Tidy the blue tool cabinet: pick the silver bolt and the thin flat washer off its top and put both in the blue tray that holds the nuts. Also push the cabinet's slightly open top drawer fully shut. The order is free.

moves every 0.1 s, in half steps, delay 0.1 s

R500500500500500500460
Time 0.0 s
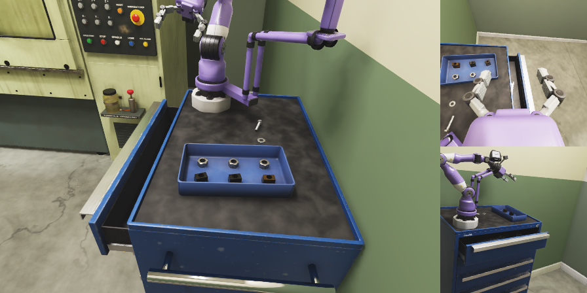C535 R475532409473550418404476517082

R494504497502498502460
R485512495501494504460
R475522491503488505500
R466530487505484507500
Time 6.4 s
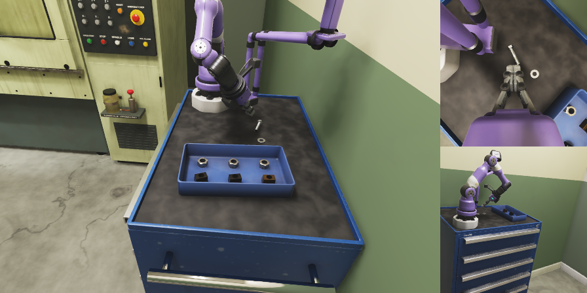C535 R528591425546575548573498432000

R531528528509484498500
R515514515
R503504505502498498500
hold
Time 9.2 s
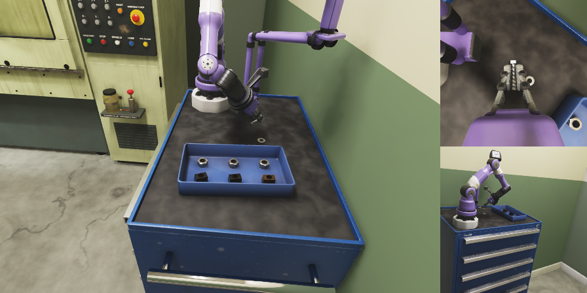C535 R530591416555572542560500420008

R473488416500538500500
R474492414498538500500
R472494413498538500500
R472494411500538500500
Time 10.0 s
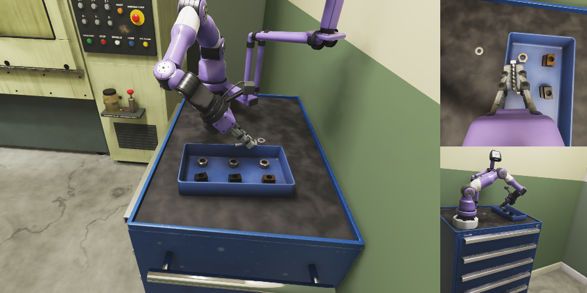C535 R518589379569572506509500400008

R488510457498520500500
R494504477
hold
hold
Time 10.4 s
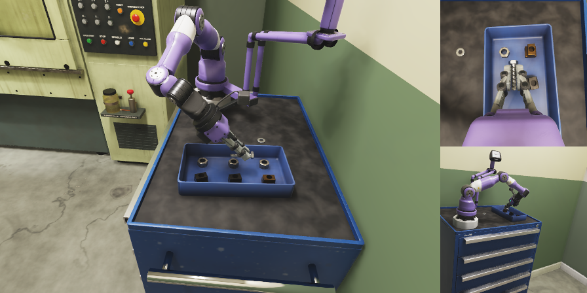C535 R516591373570572500500500400008

hold
R506516499
R512532500
R516542499
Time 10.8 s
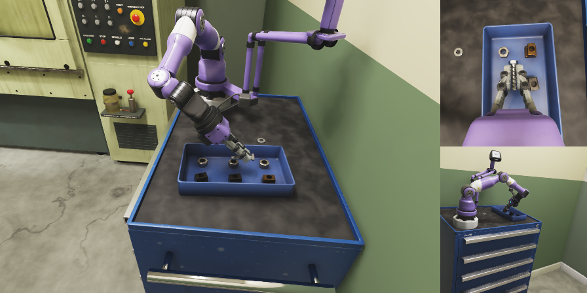C535 R518594373570572500500500400008

R517546497500502500500
R514536499
R508520500500500500511
R502508500
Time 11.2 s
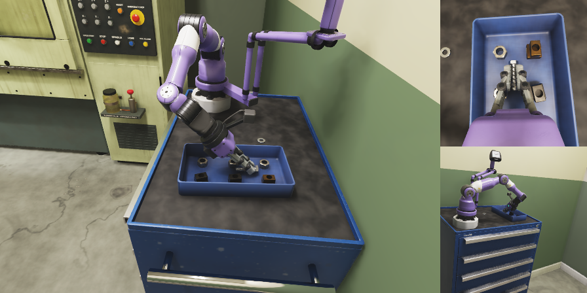C535 R521602372570572500500500400008

hold
hold
R500500500
hold
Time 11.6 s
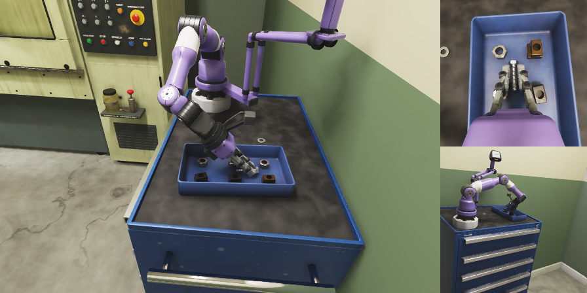C535 R521602372570572500500500400019

hold
hold
R496488499
R492472500500502502517
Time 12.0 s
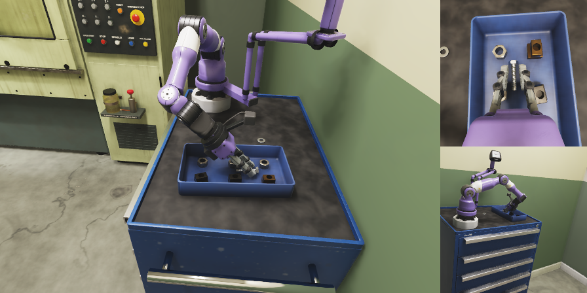C535 R521601372570572500500500400019

R492454511
R496442522502502502500
R505444540501502504500
R515454560501504504500
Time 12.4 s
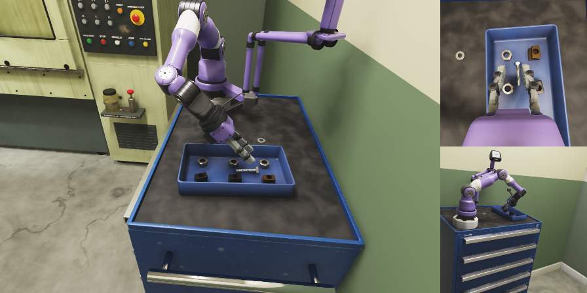C535 R520590377568574498498500400036

R526474576
R533492586500502502500
R532506589501502504500
R530518587501502504500
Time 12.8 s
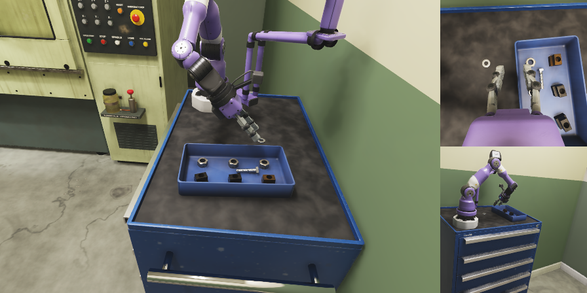C535 R526587395566575496494499400036

R528530579502502502500
R524536566502502502500
R516532546
R509522526502500502500
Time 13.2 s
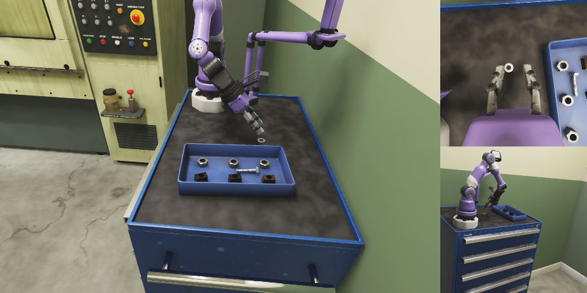C535 R531594409564576495492500400036

R506512511
R501504504
hold
hold
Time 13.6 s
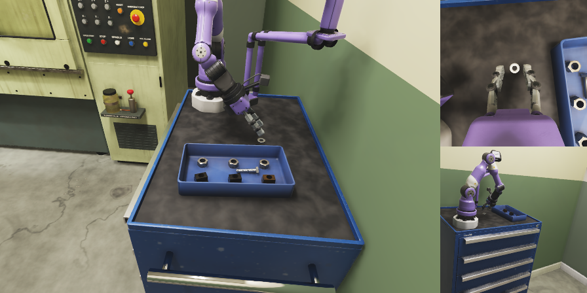C535 R531595411564577495493500400036

R507516497
R513532494
R515536497
R511532498500500500464
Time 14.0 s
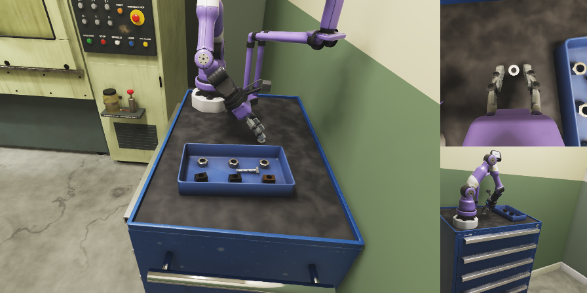C535 R534601410564577496493500400036

R506522499
R502512500
hold
hold
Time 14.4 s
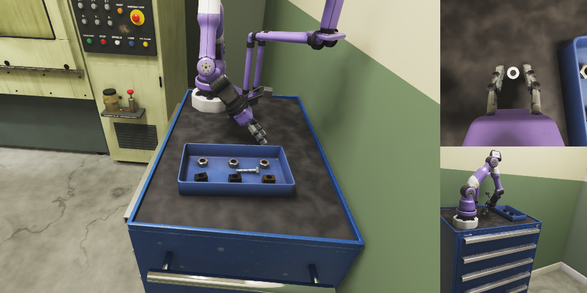C535 R535603410564576495493500400034

hold
hold
R498494502
R490482498
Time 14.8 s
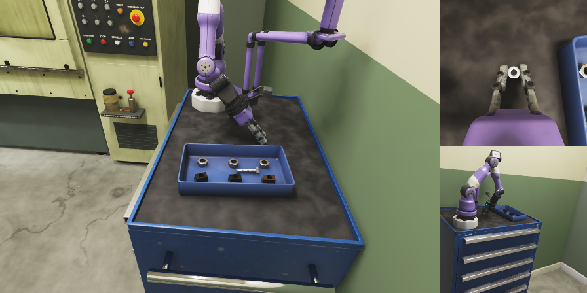C535 R534603410564577495493500400022

R474464489500504500500
R455452477500506502500
R438454464502510502500
R426460451502514502500
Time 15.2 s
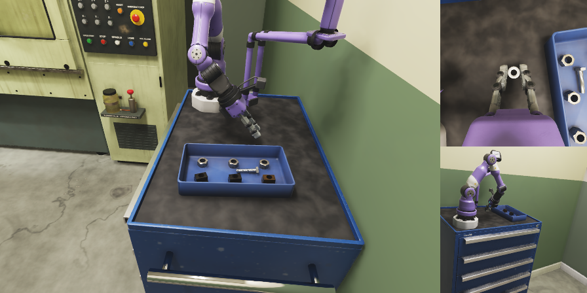C535 R525594405563577493488500401022

R421464446501516504500
R419468442501516506500
R427480435499516504500
R434494431499516504500
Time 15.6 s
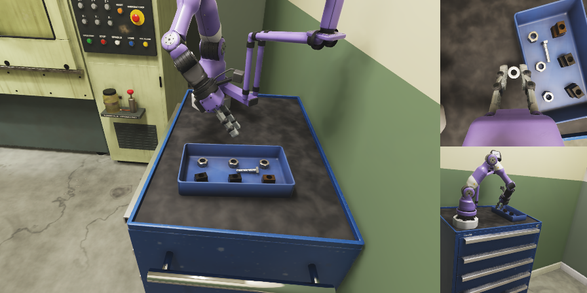C535 R508587393560579486477501403022

R447510427499516504500
R458520429499514504500
R472518446499512504500
R482512464500508502500
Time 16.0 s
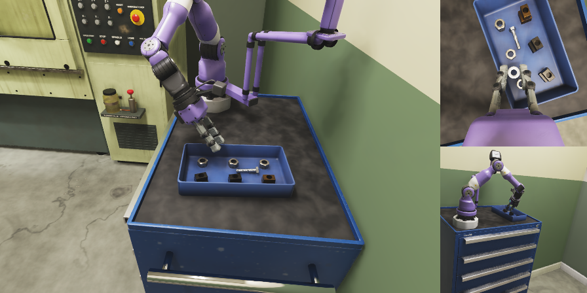C535 R499590378556581481467500406022

R493506482
hold
R500500500
hold
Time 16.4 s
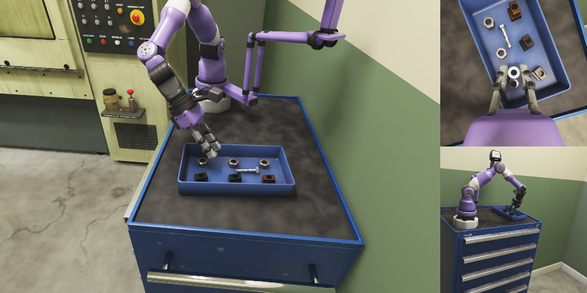C535 R498591376555581480466500406022

R500502498
R502514498
R506528499
R511542498
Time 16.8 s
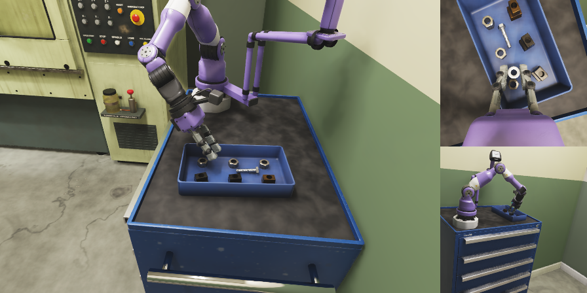C535 R498594376555581480466500406022

R511548496
R507536497
R504520499500500502510
hold
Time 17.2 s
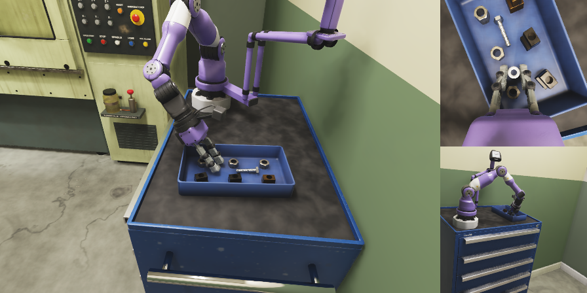C535 R500602375555581480466500406022

hold
hold
hold
hold
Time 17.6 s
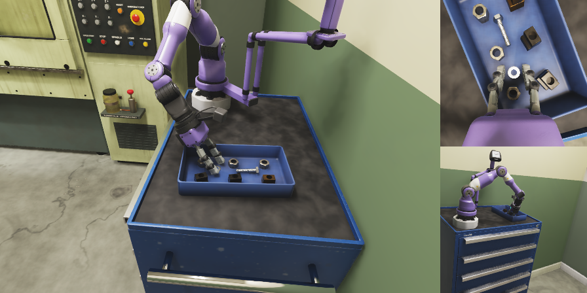C535 R500602375555581480466500406032

R496486499
R491468502500500498540
R482446507500500500540
R472426509500500500540
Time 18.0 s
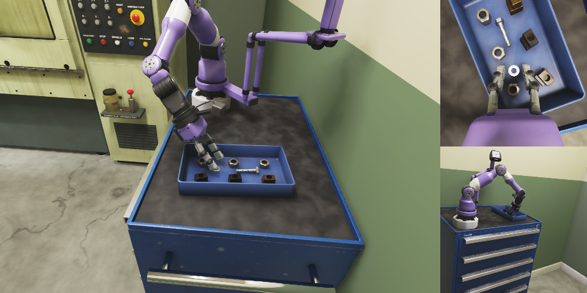C535 R498595376555581480466500406032

R465420512500500500540
R463424513500500500540
R471442511500500500534
R482464509
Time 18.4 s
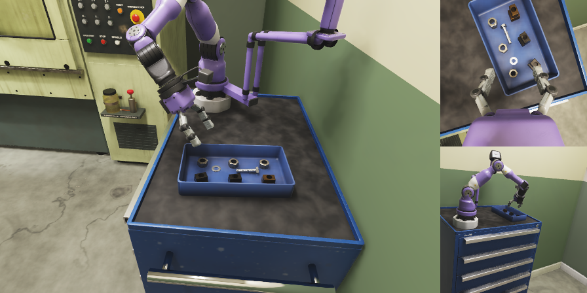C535 R491579379555581479465499406072

R491484504
hold
hold
R500500500
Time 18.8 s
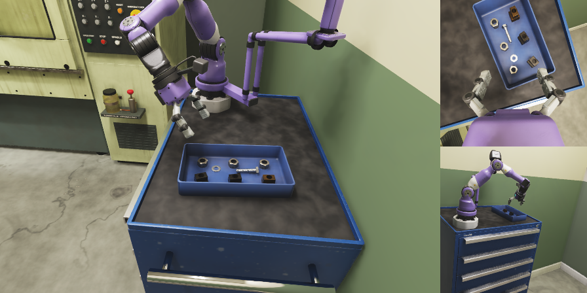C535 R490577379555581480466500406082

hold
hold
hold
hold
